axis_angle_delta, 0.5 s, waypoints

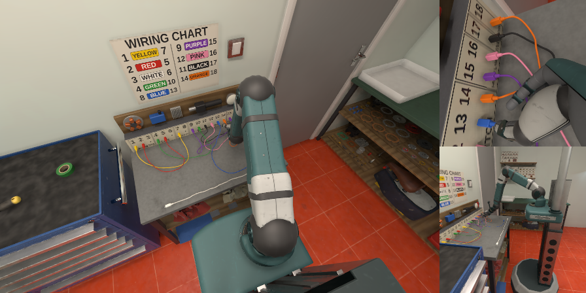R 679 -108 75, 86 38 -34, 10 -77 -63, 9, tips 16 30 124, 15 65 125, 6 43 74. Base. Camera 10 149 828, 57 -19 -80, -32 -95 0

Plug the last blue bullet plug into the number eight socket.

position: -7.0 -1.2 0.4; rotation: -0.74 0.24 0.62 47.5; gripper: 0.8; thumb: 0.0 0.0 0.0; index: 0.0 -0.1 0.0; middle: 0.0 0.0 -0.1
